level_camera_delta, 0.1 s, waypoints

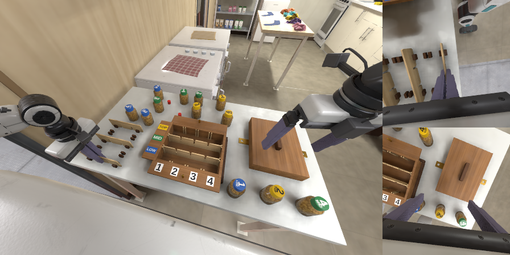R 277 312 189, 1 99 11, 100 0 -5, 128. L -353 473 226, 0 100 0, -26 0 -97, 3. Base. Head 15 51. Camera 500, 0 78 63, 100 0 0

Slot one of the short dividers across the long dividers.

R500500501500499500500 L506465500500500500497 B500500500 E495499
